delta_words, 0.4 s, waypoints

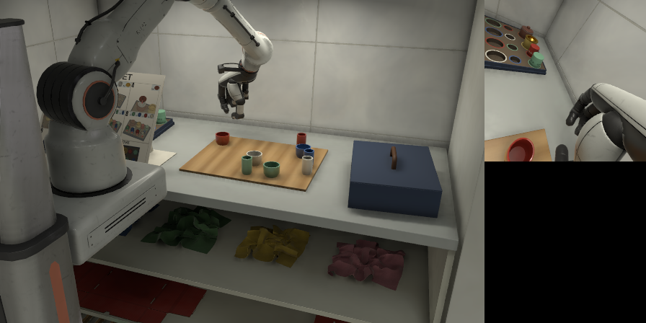R -38 497 1532, -1 100 4, -45 -4 89, 23, tips 23 35 155, 24 98 156, 9 61 106, -14 57 94, -30 56 85. Base. Camera 580, 0 40 92, 100 0 0

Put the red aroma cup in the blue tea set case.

R right 133 down 5 near 62 tipaway 0 open 1t500500500m500500500r500500499l500500500 B500500500
